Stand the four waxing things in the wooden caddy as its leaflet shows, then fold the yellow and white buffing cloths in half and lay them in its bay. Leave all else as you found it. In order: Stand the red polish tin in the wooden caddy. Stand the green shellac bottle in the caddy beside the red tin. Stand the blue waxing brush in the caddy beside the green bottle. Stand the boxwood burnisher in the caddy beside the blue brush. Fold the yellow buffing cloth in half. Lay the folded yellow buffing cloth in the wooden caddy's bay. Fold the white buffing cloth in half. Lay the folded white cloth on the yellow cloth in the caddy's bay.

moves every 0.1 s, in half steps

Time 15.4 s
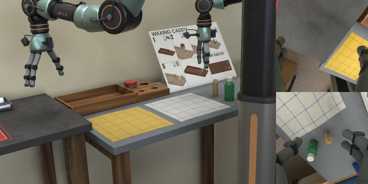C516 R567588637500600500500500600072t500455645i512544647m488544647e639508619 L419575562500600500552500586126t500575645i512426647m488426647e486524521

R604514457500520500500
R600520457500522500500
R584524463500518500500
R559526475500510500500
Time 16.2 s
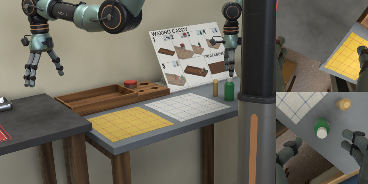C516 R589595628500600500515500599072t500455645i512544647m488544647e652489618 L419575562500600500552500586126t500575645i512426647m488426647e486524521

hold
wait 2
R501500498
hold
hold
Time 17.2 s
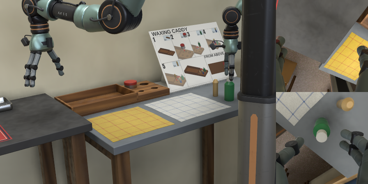C516 R589600628500600500515500599065t500459645i512541647m488540647e651493613 L419575562500600500552500586126t500575645i512426647m488426647e486524521

R501554496t500505500i500495500m500495500
R499552497i500497500m500497500
R499546497t500513498i500490499m500490499
R501526498t500503500i500497500m500497500
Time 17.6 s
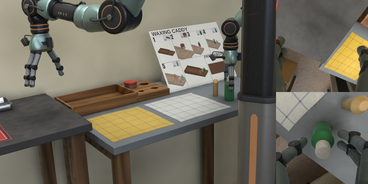C516 R589611627500600500515500599050t500467645i512534646m488534646e646502604 L419575562500600500552500586126t500575645i512426647m488426647e486524521

R501508498t500499500i500499500m500501500
Ri500503501m500503501
Ri500502500m500502500
Rt500504500i500496500m500495500
Rt500512500i500488500m500488500
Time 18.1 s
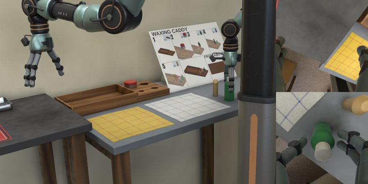C516 R589611628500600500515500599054t500464645i512535647m488535647e646503604 L419575562500600500552500586126t500575645i512426647m488426647e486524521

Ri500488500m500488500
Rt500511500i500489500m500489500
Rt500506499i500495499m500495499
Rt500513496i500489497m500491497
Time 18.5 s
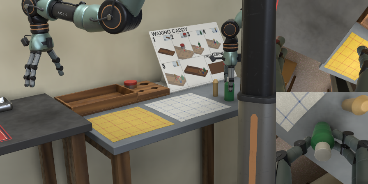C516 R588611628500600500515500599033t500474646i512526647m488524647e646503604 L419575562500600500552500586126t500575645i512426647m488426647e486524521

Rt500518493i500486495m500488495
hold
R501496498t500519493i500483495m500487496
R499482497 L501498498
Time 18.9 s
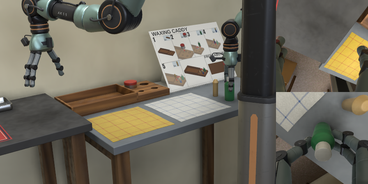C516 R589611628500600500515500599031t500476645i512525646m488523646e646503604 L419575562500600500552500586126t500575645i512426647m488426647e486524521

R496466492500498500500
R482456488498490499500
R464452482497482498500t500520493i500482495m500486496
R439452490498478499500t500522491i500480493m500484495
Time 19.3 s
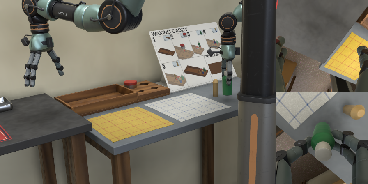C516 R586605626500600499510501599031t500476645i512525647m488523646e647501604 L419575562500600500552500586126t500575645i512426647m488426647e486524521

R422454505500478500500t500525490i500478493m500482494
R410458521501478498500t500526489i500477492m500481494
R403464533501478498500
R405472539503480499500
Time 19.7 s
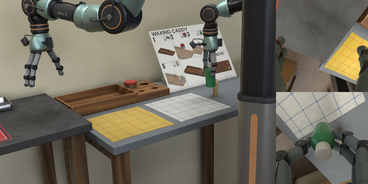C516 R567595629502600500492500600030t500476645i512525647m488522646e637513602 L419575562500600500552500586126t500575645i512426647m488426647e486524521

R404474546503482499500
R410478547504484498500
R408480553503484499500
R408484556503484499500
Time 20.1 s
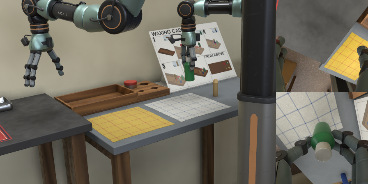C516 R547590640502600502480499598030t500476645i512525647m488522646e617526605 L419575562500600500552500586126t500575645i512426647m488426647e486524521

R409486559503484499500
R409488559504484501500
R411492563504482501500
R417496562503482499500
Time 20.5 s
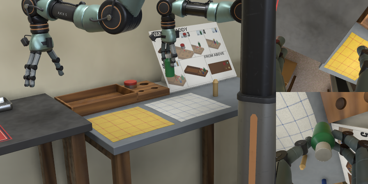C516 R528589653502600504468497595030t500476645i512525647m488522646e596533612 L419575562500600500552500586126t500575645i512426647m488426647e486524521

R415498568503482499500
R420502567502482501500
R424508569499480502500
R434516571499480502500
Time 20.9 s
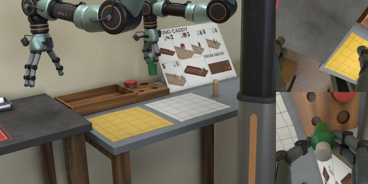C516 R510590668502600504455497589030t500476645i512525647m488522646e576532623 L419575562500600500552500586126t500575645i512426647m488426647e487524521

R447522568496484502500
R467526555495490504500
R487524540495496504500
R501516520
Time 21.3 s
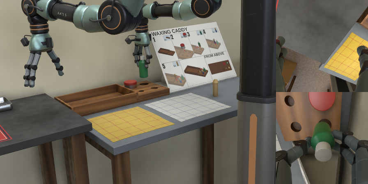C516 R502596680501600501448500585030t500476645i512525647m488522646e566527632 L418575562500600500552500586126t500575645i512426647m488426647e487524521

hold
hold
hold
R501512498499500502500
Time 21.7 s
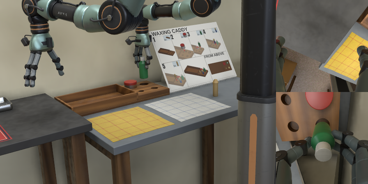C516 R502596680500600501448499585030t500476645i512525647m488522646e566527633 L419575562500600500552500586126t500575645i512426647m488426647e487524521

R503528499499500504500
R503534499
R504532498
R501526498
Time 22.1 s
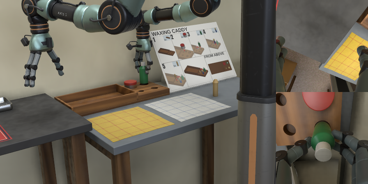C516 R502603681498600500448499585030t500476645i512525647m488522646e565527633 L419575562500600500552500586126t500575645i512426647m488426647e487524521

R501524498
R501522498
R502520497500500500500
R502510497
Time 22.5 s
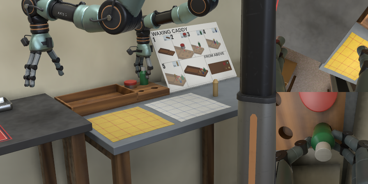C516 R502609681498600500448499585030t500476645i512525647m488522646e563526633 L419575562500600500552500586126t500575645i512426647m488426647e487524521

R501502498
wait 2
Rt500520493i500483495m500486496
Rt500507498i500494499m500495499
Rt500499500i500501500m500501500
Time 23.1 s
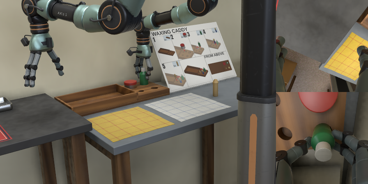C516 R502609681498600500448499585031t500476645i512525647m488523646e563526633 L419575562500600500552500586126t500575645i512426647m488426647e487524521

Rt500498500i500502500m500502500
Rt500497500i500503500m500503500
Rt500496500i500504500m500504500
Rt500488500i500512500m500513500
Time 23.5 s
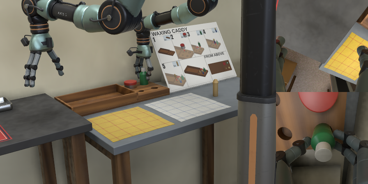C516 R502609681498600500448499585039t500472645i512529647m488527646e563526633 L419575562500600500552500586126t500575645i512426647m488426647e487524521

Ri500509500m500511500
Rt500492500
hold
R501494498
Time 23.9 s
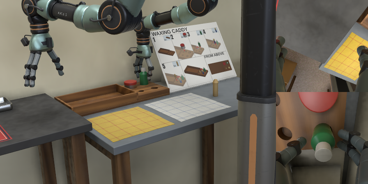C516 R502609681498600500448499585057t500462645i512537647m488536646e563526633 L419575562500600500552500586126t500575645i512426647m488426647e487524521

R501476498
R503454499
R503434499
R502422494
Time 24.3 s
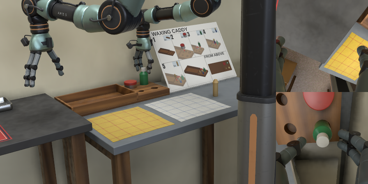C516 R502601681498600500448499585058t500462645i512537647m488536646e566527633 L419575562500600500552500586126t500575645i512426647m488426647e487524521

R506416477502498501500
R513416460502496501500
R524414451502492501500
R537418453501492503500
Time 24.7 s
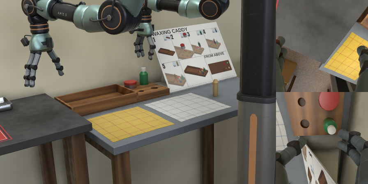C516 R504584674497600502445497584058t500462645i512537647m488536646e573529630 L419575562500600500552500586126t500575645i512426647m488426647e487524521

R555430462499492502500
R569446474497490501500
R583464492496490499500
R594480504494490498500
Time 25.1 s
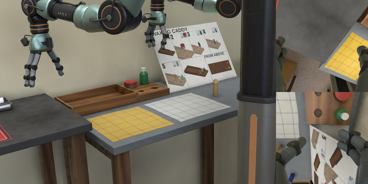C516 R520571669496600500439497579058t500462645i512537647m488536646e590528633 L419575562500600500552500586126t500575645i512426647m488426647e486524521

R605496513492492497500
R609508521492492497500
R607518527492490497500
R602524531492492497500
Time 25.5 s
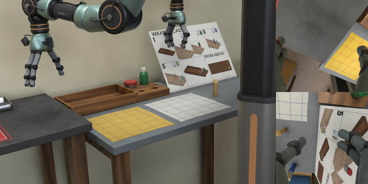C516 R540573673498600496435502576058t500462645i512537647m488536646e616512647 L419575562500600500552500586126t500575645i512426647m488426647e486524521

R598528533493492495500
R601532537495492497500
R595536538497492498500
R596540541497492498500
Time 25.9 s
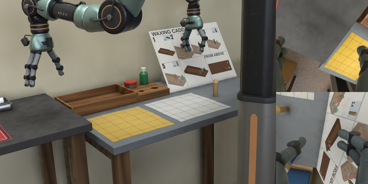C516 R563582682501600492430507571058t500462645i512537647m488536646e628490657 L419575562500600500552500586126t500575645i512426647m488426647e486524521

R593540542498492499500
R594540543500492500500
R593542542504490501500
R587540540509490501500
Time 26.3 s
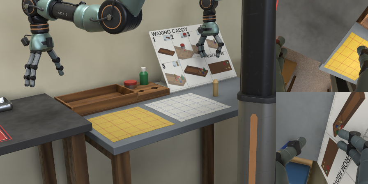C516 R582591691501600493425506566058t500462645i512537647m488536646e631481660 L419575562500600500552500586126t500575645i512426647m488426647e486524521

R565528532512494503500
R547518523513498502500
R523506509509500501500
hold
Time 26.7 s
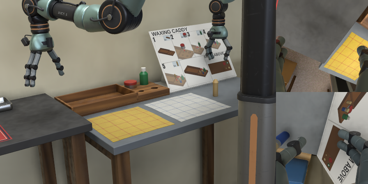C516 R591595696500600500424500565058t500462645i512537647m488536646e632479660 L419575562500600500552500586126t500575645i512426647m488426647e486524521

R499498497
R499498497
B500501499
B495509493
